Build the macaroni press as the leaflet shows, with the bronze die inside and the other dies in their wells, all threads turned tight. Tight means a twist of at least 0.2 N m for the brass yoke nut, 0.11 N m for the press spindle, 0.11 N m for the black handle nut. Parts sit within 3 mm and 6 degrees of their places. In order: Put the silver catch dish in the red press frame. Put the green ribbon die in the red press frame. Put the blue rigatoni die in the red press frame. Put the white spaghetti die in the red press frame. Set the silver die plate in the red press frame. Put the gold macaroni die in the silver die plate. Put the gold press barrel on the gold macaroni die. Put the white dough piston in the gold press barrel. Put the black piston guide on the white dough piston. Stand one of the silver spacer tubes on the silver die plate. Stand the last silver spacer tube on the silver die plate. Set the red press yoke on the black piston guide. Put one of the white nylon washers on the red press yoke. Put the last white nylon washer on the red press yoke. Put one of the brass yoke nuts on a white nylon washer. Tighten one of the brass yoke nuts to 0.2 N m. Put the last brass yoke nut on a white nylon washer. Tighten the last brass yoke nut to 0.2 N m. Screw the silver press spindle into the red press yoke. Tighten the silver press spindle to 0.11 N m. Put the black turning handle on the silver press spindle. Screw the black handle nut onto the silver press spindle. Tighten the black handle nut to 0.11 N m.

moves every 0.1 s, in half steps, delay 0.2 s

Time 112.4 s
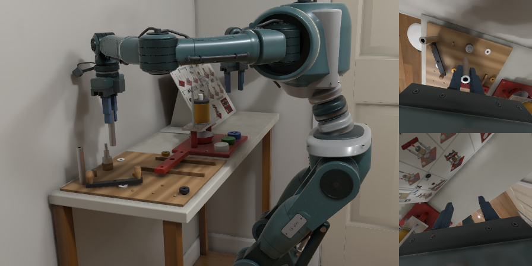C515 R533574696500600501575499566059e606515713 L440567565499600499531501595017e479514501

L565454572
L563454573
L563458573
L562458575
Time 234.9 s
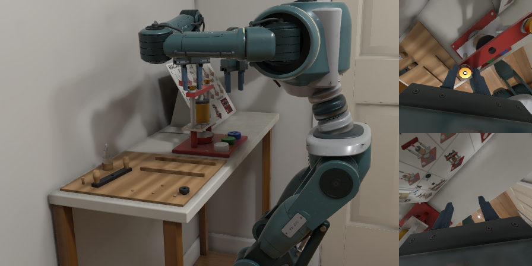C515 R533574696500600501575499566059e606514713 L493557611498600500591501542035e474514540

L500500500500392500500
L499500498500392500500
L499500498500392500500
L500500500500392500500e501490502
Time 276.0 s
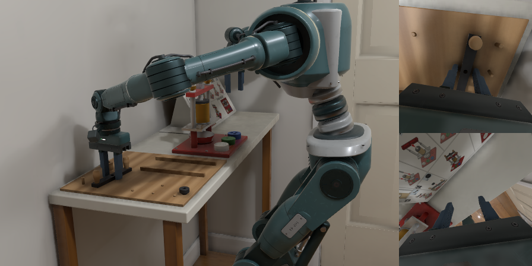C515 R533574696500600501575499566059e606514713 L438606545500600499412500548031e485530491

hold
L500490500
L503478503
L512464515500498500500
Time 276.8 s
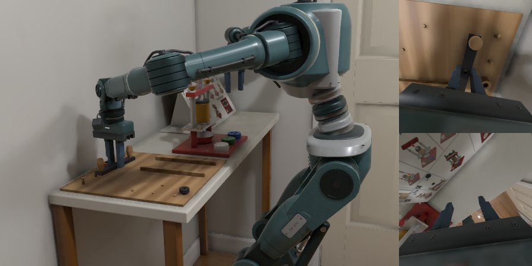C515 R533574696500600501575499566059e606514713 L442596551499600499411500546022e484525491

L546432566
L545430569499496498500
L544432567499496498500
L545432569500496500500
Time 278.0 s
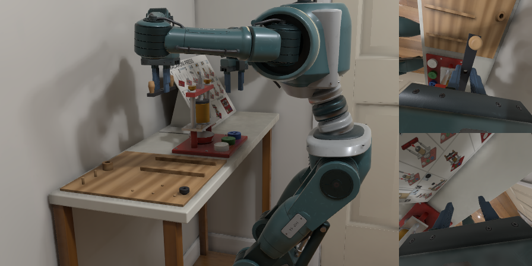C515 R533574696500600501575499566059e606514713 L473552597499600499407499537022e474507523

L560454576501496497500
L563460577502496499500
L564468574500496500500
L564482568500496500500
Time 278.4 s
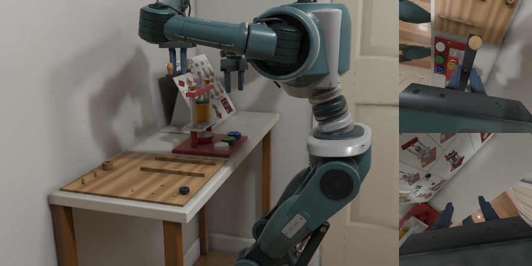C515 R533574696500600501575499566059e606514713 L486542614499600499406499534022e476500541

L558494558
L540506539502498499500
L520512520
L507510506
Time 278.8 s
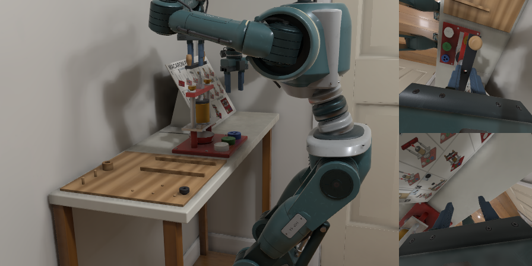C515 R533574696500600501575499566059e606514713 L498540627499600499405499532022e480498555

hold
L500500500
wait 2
L500508500498500501500
L498518501
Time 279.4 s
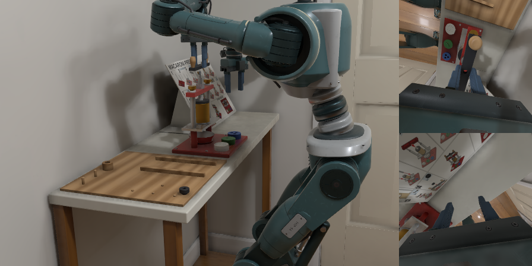C515 R533574696500600501575499566059e606514713 L499541628499600500405499532022e480498556

L498520501
L499516498
L499510498
hold
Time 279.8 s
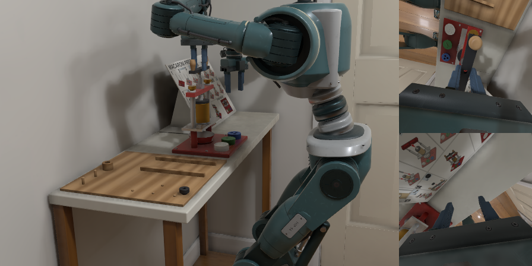C515 R533574696500600501575499566059e606514713 L499544628499600499405499532022e480500556

hold
hold
L502502499505500502500
L501504497510500505500
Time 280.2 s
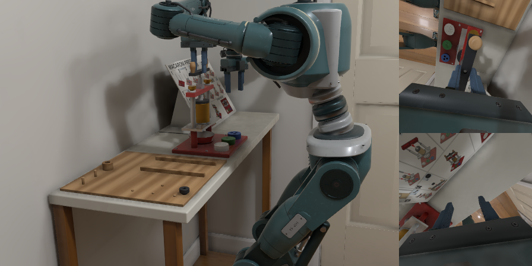C515 R533574696500600501575499566059e606514713 L499545628499600499405499532022e480500556

L501508497508500504500
L500512500
L500514500495500498500
L499512503492500496500
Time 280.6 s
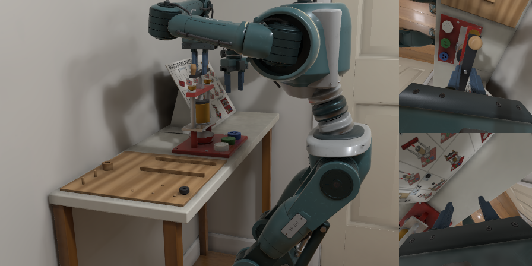C515 R533574696500600501575499566059e606514713 L499547627496600504405495532022e479501554

L499508503492500496500
hold
hold
L500500500
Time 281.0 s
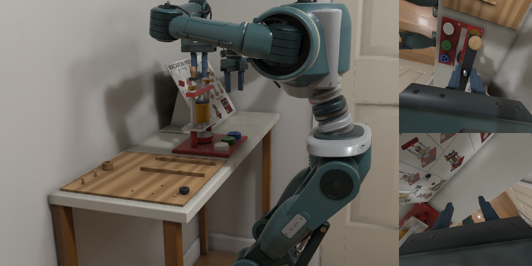C515 R533574696500600501575499566059e606514713 L499549628499600499405499532022e480502556

hold
hold
L500500500500500500512
hold
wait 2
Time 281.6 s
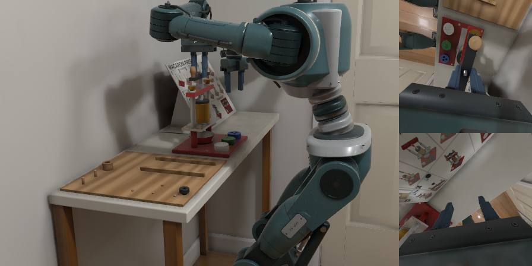C515 R533574696500600501575499566059e606514713 L499549628499600499405499532031e480502556

hold
hold
L500488500
L500474500500498500500
L501456497500490500500
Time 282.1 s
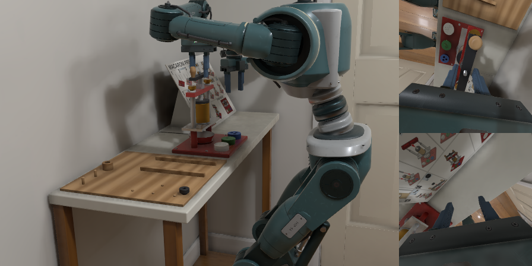C515 R533574696500600501575499566059e606514713 L499549628499600499405499532034e480502556

L499444492500482500500
L495448476500474500500
L494458460500468500510
L491474448500464500500
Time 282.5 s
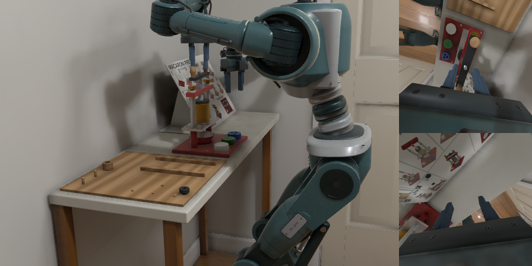C515 R533574696500600501575499566059e606514713 L499539626499600499403499522034e480496554

L490488440500464500500
L490498438500464500500
L490506440499466498500
L492512439497464499500
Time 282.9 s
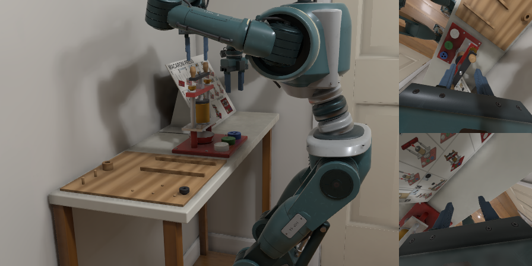C515 R533574696500600501575499566059e606514713 L497534614498600500400498495044e478494542

L492516439498464501500
L493518441500466500500
L493520441500466500500
L493522441500464500500
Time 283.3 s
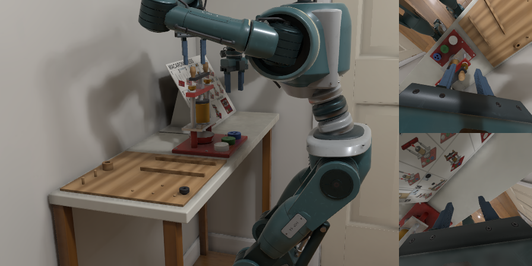C515 R533574696500600501575499566059e606514713 L495536601499600499405498468044e476495528

L494524443500464500500e505508438
L494526443499464498500e509506437
L494526444497466499500
L494528444498466501500
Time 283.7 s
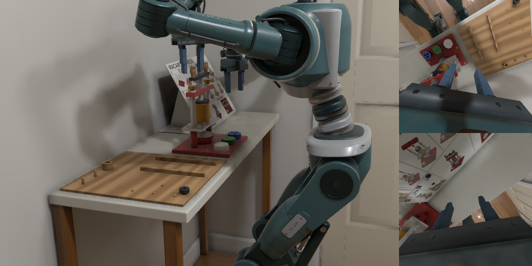C515 R533574696500600501575499566059e606514713 L494542588499600500418499443044e477497513

L494530444500464500500
L494530444500464500500
L495530446500466500500
L497530446500466500500
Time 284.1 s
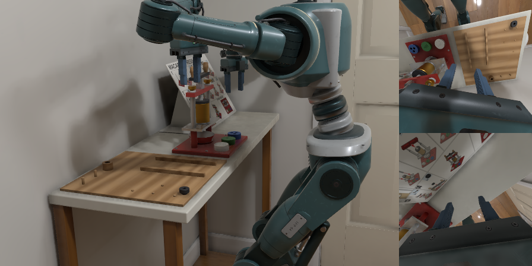C515 R533574696500600501575499566059e606514713 L493548575499600499436499423044e481501500

L497532446500464500500
L497532446500464500500
L497534446498464501500
L496534448498466501500
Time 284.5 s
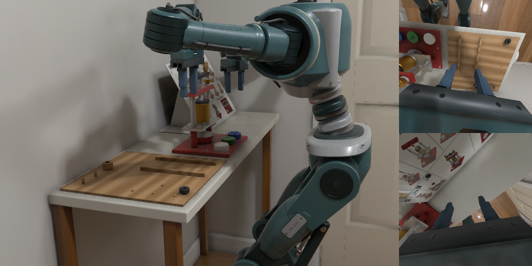C515 R533574696500600501575499566059e606514713 L492555563499600500459500409044e487506487

L496534448500466500500
L498534448500464500500
L498534449500464500500
L496536448500464500500
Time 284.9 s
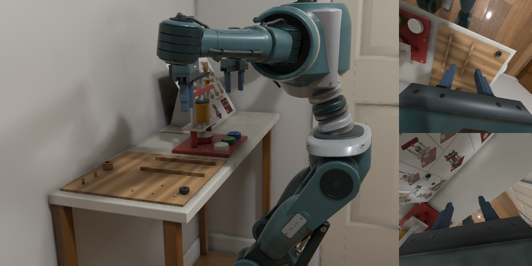C515 R533574696500600501575499566059e606514713 L491563551499600500485499401044e496511475

L496538450500466500500
L498538449500466500500
L498538449499464498500
L497536452500464500500
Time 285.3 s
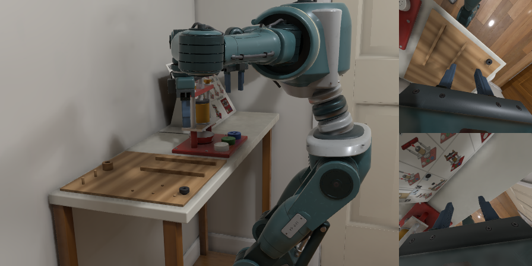C515 R533574696500600501575499566059e606514713 L491571540500600500513500401044e508515465

L497538452498464501500
L499540451498466501500
L497542452500466500500
L498542454500466500500
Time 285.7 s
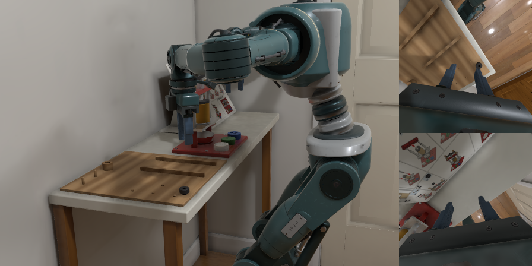C515 R533574696500600501575499566059e606514713 L490580529500600499540499408044e519517459

L499544456500464500500
L498548460500464500500
L498548467500466500500
L499540479500472500500
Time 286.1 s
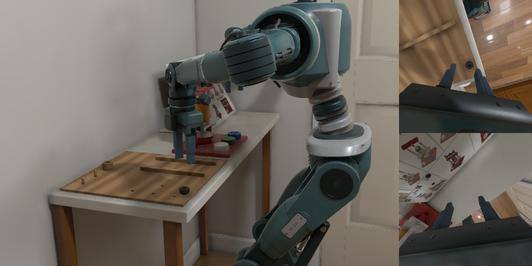C515 R533574696500600501575499566059e606514713 L490589518500600499563500422044e527517455

L498528490500482500500
L499516496500492500500
hold
hold
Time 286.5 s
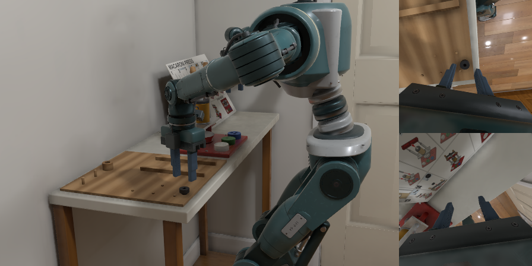C515 R533574696500600501575499566059e606514713 L490597514500600500576499435044e528517455

hold
hold
L501508502
L499516503
L498528501498498501500
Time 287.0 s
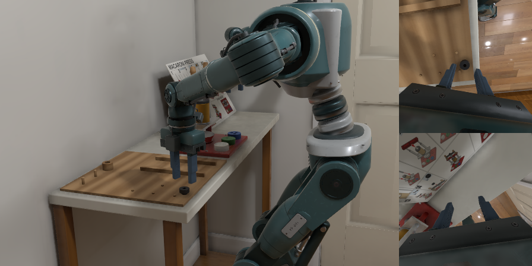C515 R533574696500600501575499566059e606514713 L490598514500600500576500435044e528517455

L498536501
L501530502
L500520500501500502460
L500510500500500500460
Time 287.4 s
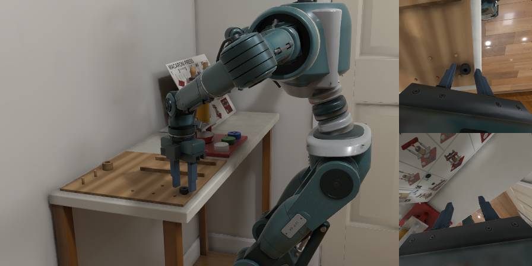C515 R533574696500600501575499566059e606514713 L490605515500600499577499436044e524518457

L500504500500500500460
L500500500500500500466
L500500500
hold
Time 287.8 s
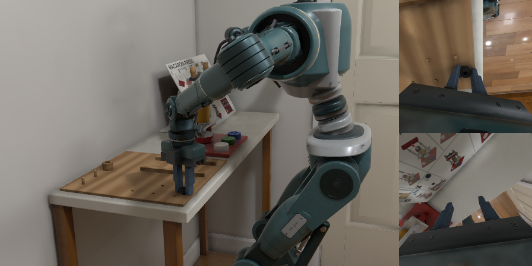C515 R533574696500600501575499566059e606514713 L489606515499600499577500436025e523518457

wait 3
L500488500
L501476502
L501464515
L503454531
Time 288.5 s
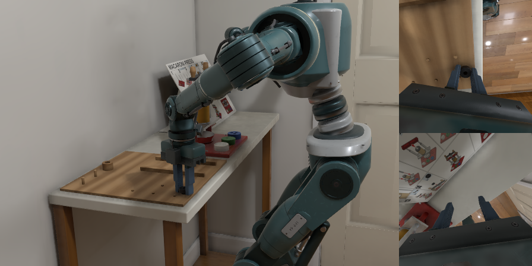C515 R533574696500600501575499566059e606514713 L489604515500600499577500436024e524518456

L504440552
L507430566
L508424574
Re500502500 L509422576e432490536
